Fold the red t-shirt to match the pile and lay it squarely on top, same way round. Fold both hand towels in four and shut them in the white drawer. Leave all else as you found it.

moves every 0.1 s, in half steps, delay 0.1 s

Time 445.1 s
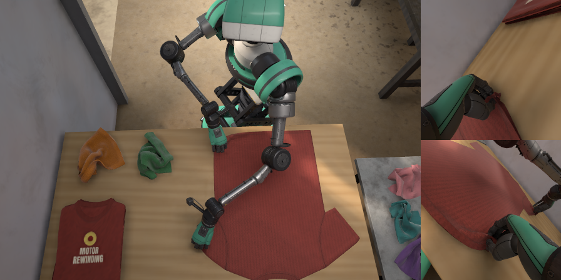C566 R511841391500600500538500408000t517545619i521560623m504560623r488562622l472564609e454783483 L487841284499600500546500589000t516454619i521439624m504439623r488438622l472436609e567794357

R501504496t502515493i499488496m500495499r500497500l501497500 L505508505i499513496m500505499r500503500l500503500
R503506495t502516493m500495499r500497500l501497500 L505508503t502485493i499514495m500505499r500503500l500503500
R503506493i499487496m500494499r500497500l500497500 L505510503t502484492i499515495m501505499r500503500l500503500
Rt502517492 L505510505m501505498
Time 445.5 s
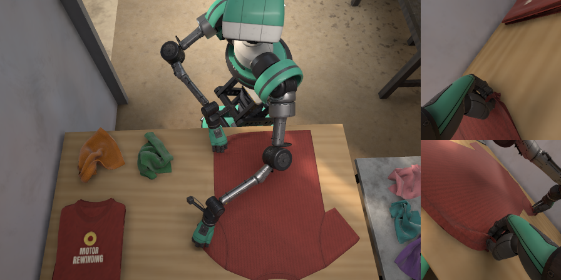C566 R511841390500600499538499408000t516545620i521560624m504559624r488558622l473560609e454783482 L488841285499600500546501589000t516453620i520439624m504440624r488441622l472440609e568794357

R501506494t502518492i500486495m501494498r500498500l500498500 L505510505t503483492i500516495m500506498r500502500
R501506494i500485495m501494498 L505510505m500506498l500501500
R503506493t502519491r500498500 Lt503482491i500517494r500502500l500502500
Rm500493498l500498500 L503510505502500498500m500506498
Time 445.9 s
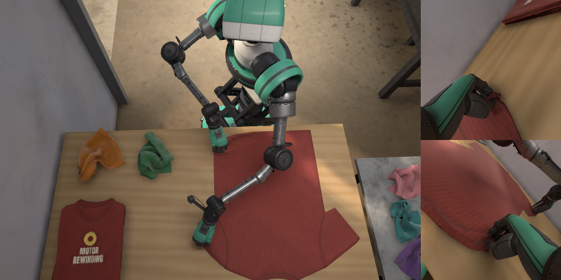C566 R511841389500600499538499408000t517544621i521559625m504559624r488556622l472558609e455783481 L488841285499600500546501589000t516453620i521439625m504441624r488443622l472441609e569795357

R501508496t502520490i499484494m500493497r500498500 Lt502481491
R502506498m500493497 Li499518494m500507498r500501500l500501500
R500506498t502521490m501493497l500499500 Lt502481490r500501500
Lt502480490i499519493m501508497r500502500l500501500
Li499519493l500502500
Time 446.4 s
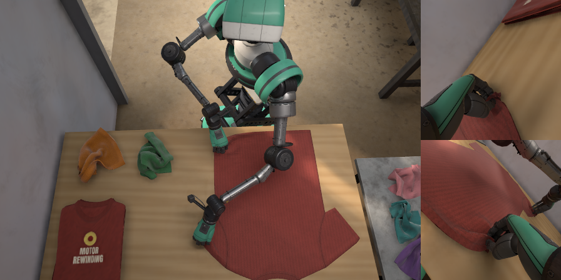C566 R512841389500600499538499408000t517545621i521559625m504558625r488554622l472556609e455783481 L488841286499600499546501589000t516453621i521439626m504442625r488446622l472444609e569795357

Ri499483494m500492497r500499500 Lr500502500
hold
Rt502522489l500499500 Lt503479489
Ri500483493m501492497r500499500
hold
Rm501491496l500499500
Rt502523489 Li499520493m500508497
R502506500i498483493 L504506501
